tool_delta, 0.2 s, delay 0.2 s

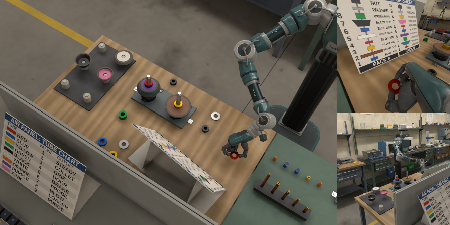R 349 1611 759, -7 86 -50, -99 -1 13, 21, tips 17 22 107, 17 72 108, 6 44 66, -9 41 59, -21 40 53. Base. Camera 2506, 3 85 52, 100 -4 0

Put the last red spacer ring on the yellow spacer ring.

R476573434496500508485t500502499i501495498m500501500r499501499l500501500 B500500500
